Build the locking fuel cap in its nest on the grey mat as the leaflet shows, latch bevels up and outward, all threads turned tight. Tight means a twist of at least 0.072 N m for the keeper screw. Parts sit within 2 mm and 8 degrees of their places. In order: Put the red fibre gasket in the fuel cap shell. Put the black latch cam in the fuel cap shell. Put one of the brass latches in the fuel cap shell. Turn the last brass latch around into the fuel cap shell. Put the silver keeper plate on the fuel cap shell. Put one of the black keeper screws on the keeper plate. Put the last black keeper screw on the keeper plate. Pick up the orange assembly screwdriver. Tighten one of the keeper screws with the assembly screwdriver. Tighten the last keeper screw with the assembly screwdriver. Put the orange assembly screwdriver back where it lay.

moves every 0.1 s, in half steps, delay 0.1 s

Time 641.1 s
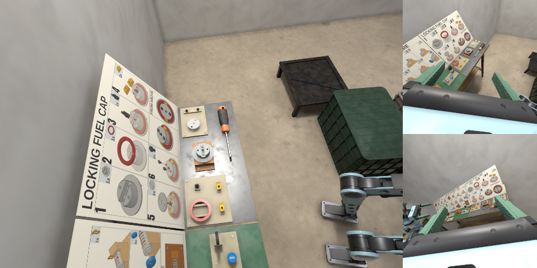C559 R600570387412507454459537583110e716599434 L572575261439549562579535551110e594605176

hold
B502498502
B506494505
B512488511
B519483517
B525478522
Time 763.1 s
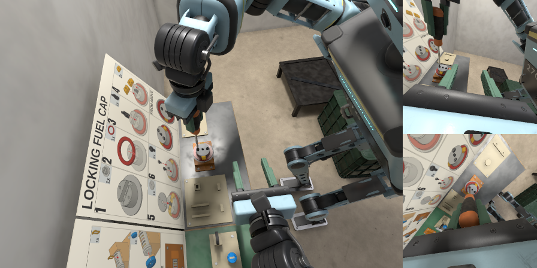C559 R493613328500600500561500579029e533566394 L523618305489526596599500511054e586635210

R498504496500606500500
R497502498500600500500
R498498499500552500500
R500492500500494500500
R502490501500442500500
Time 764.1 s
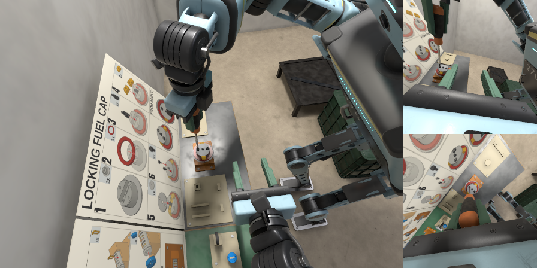C559 R493612329500600500529500596029e533567395 L523618305489526596599500511054e585635210

R501500503502424501500
R501500503500450500500
R499500502500462500500
R499498502500464500500
R502500501500464500500
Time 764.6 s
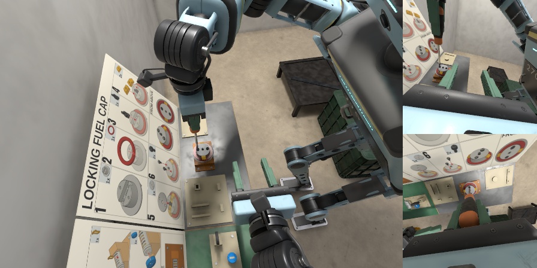C559 R493612329500600500478500597029e532569395 L523618305489526596599500511054e586635210

R501500503500466500500
R499500502500466500500
R498500499500466500500
R500500500500464500500
R499500502500464500500
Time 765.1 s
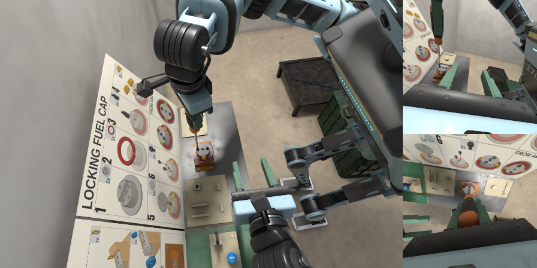C559 R493612329500600500447500585029e531570396 L523618305489526596599500511054e586635210

R499498502500466500500
R499498502500462500500
R499500502500436500500
R499502502500408500500
R497500501500396500500e499506502
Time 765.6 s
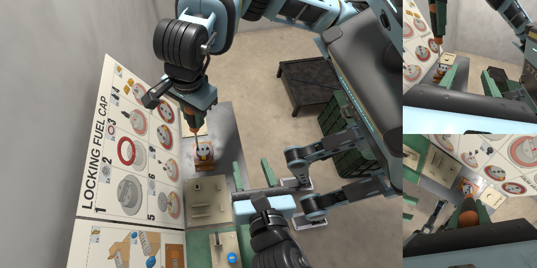C559 R493612330500600500415500553029e530572396 L523618305489526596599500511054e586635210

R494500501500394500500
R496498499500394500500
R497500501502394501500
R497500498502394501500
R497500498500392500500
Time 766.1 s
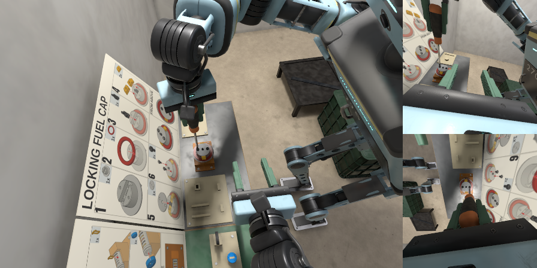C559 R491612330500600500414500449029e529575395 L523618305489526596599500511054e586635210

R497500498500394500500
R497500498500394500500
R499500497500394500500
R501500496500392500500
R501500496502394501500
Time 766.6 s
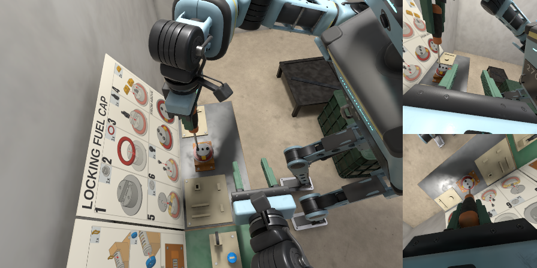C559 R491612329500600500497500400029e528578394 L523618305489526596599500511054e586635210

R501500496502402501500
R501506498500438500500
R501512498500476500500
R500508500
hold
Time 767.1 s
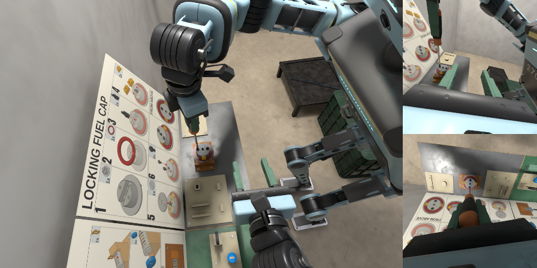C559 R491613328499600500543500410029e528579394 L523618305489526596599500511054e586635210

hold
R499508502501546498500e501494498
R498508503501592498500e503492502
R499506504500612500500e503490507
R499506504500612500500
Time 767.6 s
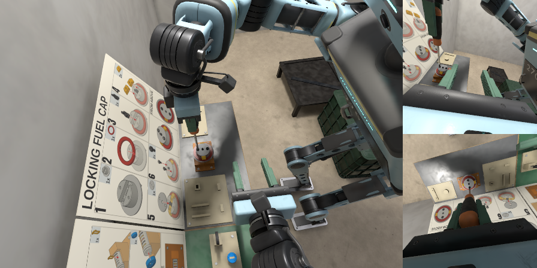C559 R491613329500600500491500400029e529577394 L523618305489526596599500511054e585635210

R499506504498610499500
R502506504498610499500
R502504504500612500500
R503504502500612500500
R503504502500612500500
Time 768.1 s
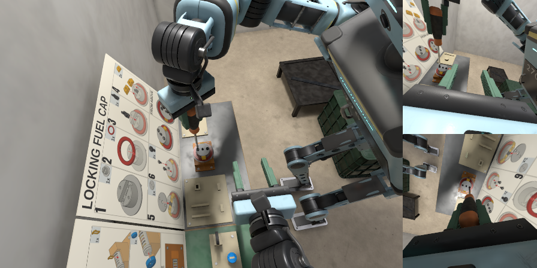C559 R492613330500600500410500456029e529575396 L523618305489526596599500511054e586635210

R504504501500612500500
R503504499498610499500e505486503
R503504499498610499500
R504504498500612500500
R502504497500606500500
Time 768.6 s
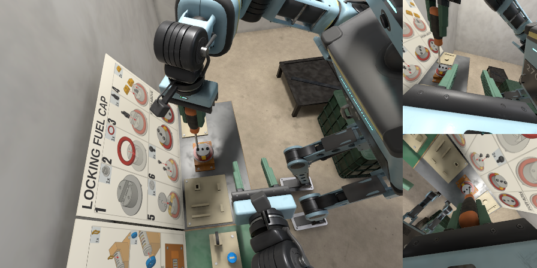C559 R493613330500600500416500554029e530572397 L523618305489526596599500511054e585635210

R501504498500580500500
R501504498500552500500
R501504498500540500500
R499504497500538500500
R499504497500538500500
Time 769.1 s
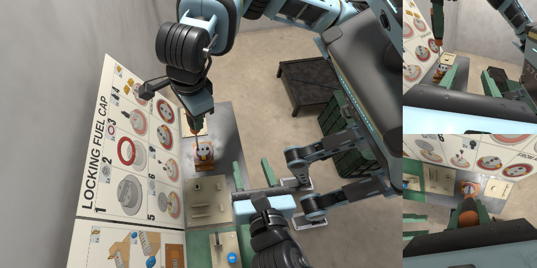C559 R493613329500600500452500588029e531571396 L523618305489526596599500511054e585635210

R499504497500538500500
R500504500500536500500
R500504500500536500500
R498504499500538500500
R498504499500538500500
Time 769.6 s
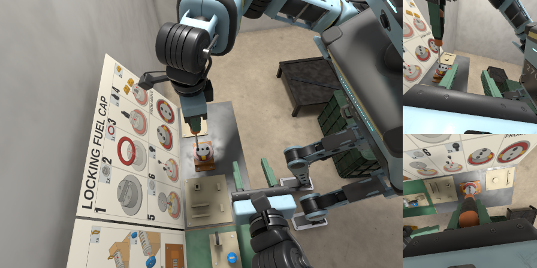C559 R493613329500600500487500599029e531570396 L523618305489526596599500511054e585635210

R499504497500538500500e504492498
R499504497500542500500
R499504497500568500500
R499504497498594499500
R498504496498608499500
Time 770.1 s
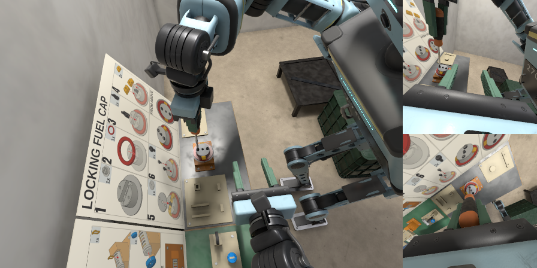C559 R493613329500600500542500591029e533567395 L523618305489526596599500511054e586635210

R498504496500612500500
R497504498500612500500e511482491
R497502498498600499500
R498498499
R500492500500494500500
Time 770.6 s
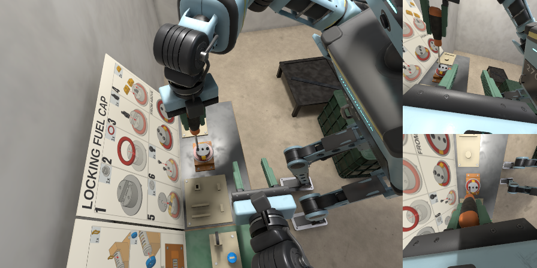C559 R492613328500600500596500529029e535564393 L523618305489526596599500511054e585635210

R502490501500442500500
R503494502500408500500
R502500504500396500500
R501500503502394501500
R501500503502394501500
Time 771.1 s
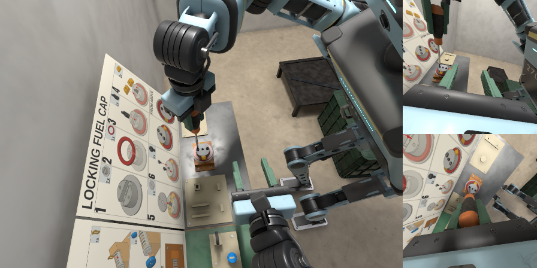C559 R493612329500600500556500583029e533566394 L523618305489526596599500511054e585635210

R502500504500398500500
R501500503500424500500
R499500502500450500500
R500498500500462500500
R501500503500464500500
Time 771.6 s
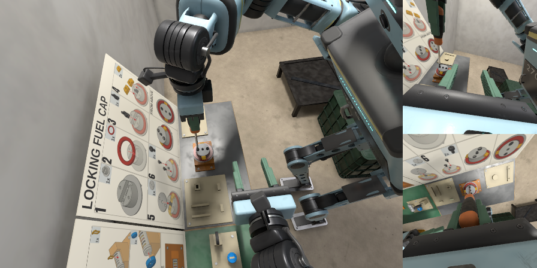C559 R493612329500600500484500599029e531569395 L523618305489526596599500511054e585635210

R501500503500466500500
R499500502500466500500e502496501
R500500500500464500500
R500498500500464500500
R499500502500466500500
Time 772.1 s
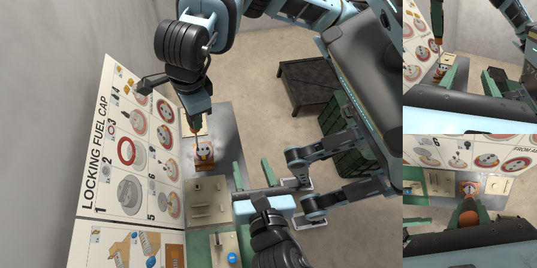C559 R493612329500600500452500588029e531570396 L523618305489526596599500511054e586635210

R499500502500466500500
R499500502500466500500
R500500500500460500500
R499500502500436500500
R496500502500408500500
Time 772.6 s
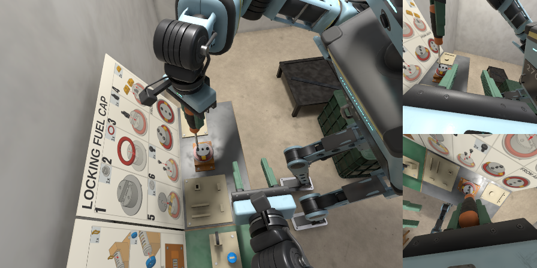C559 R493612330500600500420500561029e530571396 L523618305489526596599500511054e586635210

R496500502500396500500
R497498501502394501500
R497498501502394501500
R497500498500394500500
R497500498500394500500
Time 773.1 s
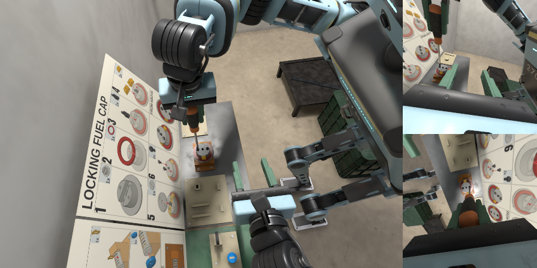C559 R492612330500600500406500467029e529575395 L523618305489526596599500511054e586635210

R497500498500394500500
R497500498500394500500
R497500498500394500500e501502498
R498500496500394500500
R501500496500394500500
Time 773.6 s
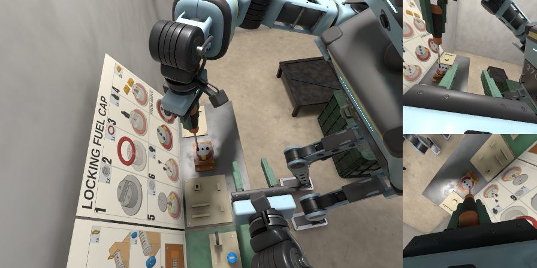C559 R491612329500600500477500403029e529577394 L523618305489526596599500511054e585635210

R501500496502394501500
R499500497502400501500
R501506498500438500500
R501512498500478500500
R500510500500496500500
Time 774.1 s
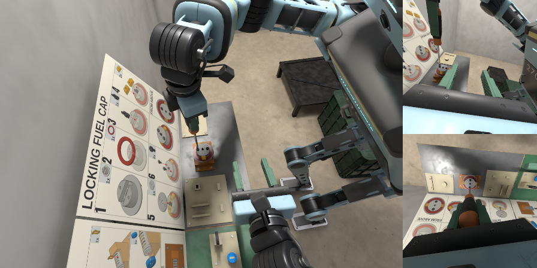C559 R491613328500600500543500409029e528579394 L523618305489526596599500511054e585635210

hold
hold
R499506502500546500500
R498506503500592500500
R499506504500610500500
